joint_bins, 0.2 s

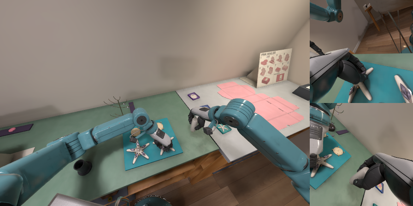R joints 48 37 -45 121 41 -83 29, 477 -125 140, 0 0 -100, 87 50 0, 21, tips 16 27 125, 21 63 126, 4 63 125. L joints 45 26 -59 101 72 -70 -44, 381 13 30, -1 -5 -100, 17 98 -5, 7, tips 15 -36 124, 21 -58 125, 4 -58 126. Torso joints 292. Base. Head 10 44. Camera 155 14 571, 71 13 -70, 18 -98 0

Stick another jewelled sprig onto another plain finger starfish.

128 128 128 128 128 128 128 16 128 128 128 128 128 128 128 128 128 128 128 128 128 128 128 128 16 129 129 128 128 128 129 128 127 129 128 128 128 128 128 128
